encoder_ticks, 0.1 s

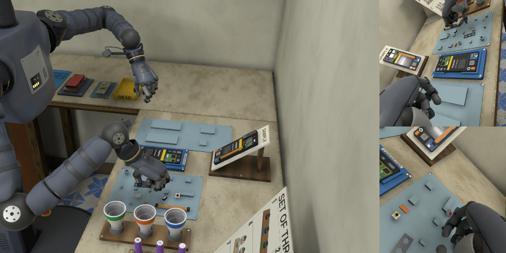R joints 26 31 -29 116 26 -91 29, 512 -177 834, -6 -1 -100, 99 16 -7, 5, tips 18 33 106, 18 62 108, 7 44 75, -10 40 66, -21 39 60. L joints 60 72 -65 135 73 -58 15, 404 187 922, 0 0 -100, -67 74 0, 23, tips 16 -20 107, 17 -73 108, 6 -43 74, -10 -40 66, -22 -39 59. Torso joints 650. Base. Camera 714 -1049 1644, -9 83 -55, 99 13 3
2342,2398,1719,3370,2349,1017,2382,5,18,33,106,18,62,108,7,44,75,-10,40,66,-21,39,60,2735,2872,1310,3586,2875,1390,2216,23,16,-20,107,17,-73,108,6,-43,74,-10,-40,66,-22,-39,59,650,0,0,2048

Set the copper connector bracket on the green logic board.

2367,2421,1710,3347,2470,1088,2221,9,18,30,106,17,64,108,7,44,75,-10,40,66,-21,39,60,2735,2872,1310,3586,2875,1390,2215,23,16,-21,107,17,-73,107,6,-43,74,-10,-40,66,-21,-39,59,650,0,0,2048
